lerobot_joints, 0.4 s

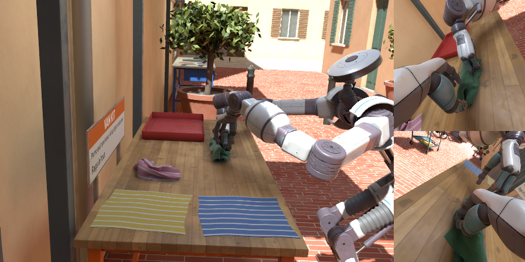R joints 113 38 -69 96 103 -72 -38, 737 -20 869, 0 3 -100, -5 100 3, 0, tips 21 56 149, 31 67 153, 6 69 153. L joints 114 50 -63 105 91 -70 -8, 757 134 943, 3 -2 -100, -51 86 -3, 54, tips 21 -21 153, 30 -95 155, 5 -95 155. Torso joints 270. Base. Camera 881 1900 1459, 0 -97 -26, -100 -2 4
{"right_j1.pos": 112.6, "right_j2.pos": 37.7, "right_j3.pos": -69.2, "right_j4.pos": 96.5, "right_j5.pos": 103.4, "right_j6.pos": -71.9, "right_j7.pos": -38.2, "right_grip.pos": 0, "right_thumb_x.pos": 21.2, "right_thumb_y.pos": 55.8, "right_thumb_z.pos": 149.2, "right_index_x.pos": 30.6, "right_index_y.pos": 67.0, "right_index_z.pos": 153.0, "right_middle_x.pos": 6.4, "right_middle_y.pos": 69.4, "right_middle_z.pos": 152.7, "left_j1.pos": 113.8, "left_j2.pos": 50.2, "left_j3.pos": -62.6, "left_j4.pos": 105.0, "left_j5.pos": 90.8, "left_j6.pos": -70.2, "left_j7.pos": -7.5, "left_grip.pos": 45, "left_thumb_x.pos": 20.8, "left_thumb_y.pos": -20.9, "left_thumb_z.pos": 153.5, "left_index_x.pos": 30.0, "left_index_y.pos": -95.0, "left_index_z.pos": 154.8, "left_middle_x.pos": 5.5, "left_middle_y.pos": -95.2, "left_middle_z.pos": 154.8, "t1.pos": 270.0, "forward.pos": 0.0, "left.pos": 0.0, "turn_left.pos": 0.0}

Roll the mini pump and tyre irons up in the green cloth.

{"right_j1.pos": 112.9, "right_j2.pos": 37.6, "right_j3.pos": -69.0, "right_j4.pos": 96.5, "right_j5.pos": 103.5, "right_j6.pos": -72.4, "right_j7.pos": -37.9, "right_grip.pos": 0, "right_thumb_x.pos": 24.1, "right_thumb_y.pos": 71.9, "right_thumb_z.pos": 143.5, "right_index_x.pos": 28.8, "right_index_y.pos": 52.7, "right_index_z.pos": 147.3, "right_middle_x.pos": 6.0, "right_middle_y.pos": 63.4, "right_middle_z.pos": 150.8, "left_j1.pos": 113.8, "left_j2.pos": 50.2, "left_j3.pos": -62.6, "left_j4.pos": 105.0, "left_j5.pos": 90.8, "left_j6.pos": -70.2, "left_j7.pos": -7.5, "left_grip.pos": 46, "left_thumb_x.pos": 21.0, "left_thumb_y.pos": -21.4, "left_thumb_z.pos": 153.5, "left_index_x.pos": 30.0, "left_index_y.pos": -94.8, "left_index_z.pos": 154.8, "left_middle_x.pos": 5.5, "left_middle_y.pos": -95.3, "left_middle_z.pos": 154.8, "t1.pos": 270.0, "forward.pos": 0.0, "left.pos": 0.0, "turn_left.pos": 0.0}
